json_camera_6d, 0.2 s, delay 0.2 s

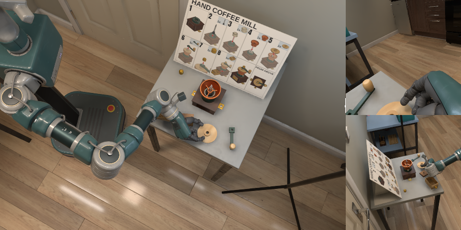R 113 65 1276, 77 15 62, 6 95 -30, 24, tips 15 19 124, 15 73 125, 6 43 74, -10 41 66, -21 39 60. Base. Camera 1283, -2 -29 -96
{"arm": {"position": [0.113, 0.065, 1.276], "rotation": [0.632, -0.271, -0.726, 0.058, 0.951, -0.305], "gripper": 0.024, "thumb": [0.015, 0.019, 0.124], "index": [0.015, 0.073, 0.125], "middle": [0.006, 0.043, 0.074], "ring": [-0.010, 0.041, 0.066], "little": [-0.021, 0.039, 0.060]}, "base": [0.000, 0.000, 0.000]}

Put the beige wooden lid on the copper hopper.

{"arm": {"position": [0.113, 0.066, 1.278], "rotation": [0.633, -0.266, -0.727, 0.045, 0.950, -0.308], "gripper": 0.026, "thumb": [0.015, 0.019, 0.124], "index": [0.015, 0.074, 0.125], "middle": [0.006, 0.043, 0.074], "ring": [-0.010, 0.040, 0.066], "little": [-0.021, 0.039, 0.060]}, "base": [0.000, 0.000, 0.000]}
